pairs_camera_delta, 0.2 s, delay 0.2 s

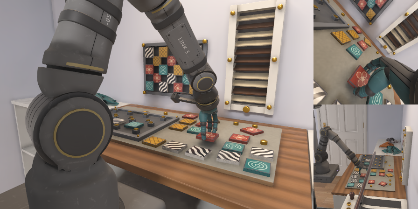R 160 92 645, 1 98 22, 55 -19 81, 51, tips 13 7 105, 18 70 105, 3 71 105. Base. Camera 270, -1 -98 -21

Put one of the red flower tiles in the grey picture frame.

position x=-75 y=-42 z=+65 rotation rx=-0.1 ry=-0.1 rz=+0.0 grip=-15 thumb thumb_x=+1 thumb_y=+15 thumb_z=-1 index index_x=+0 index_y=-9 index_z=-1 middle middle_x=+0 middle_y=-5 middle_z=-1 | base forward=+0 left=+0 turn_left=+0.0
